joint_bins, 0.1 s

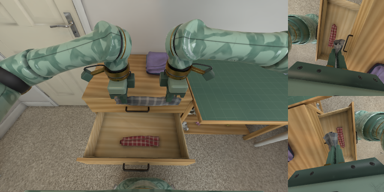R joints 105 31 -87 117 131 -113 33, 426 -93 958, 1 0 -100, -100 1 -1, 4. L joints 92 26 -74 115 136 -132 46, 422 76 955, 0 0 -100, 100 0 0, 6. Torso joints 254. Base. Head 0 52. Camera 178 1 1282, 62 0 -78, 0 -100 0

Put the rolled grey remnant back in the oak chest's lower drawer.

128 128 128 128 128 128 128 1 128 128 128 128 128 128 128 13 128 128 138 128 128 128
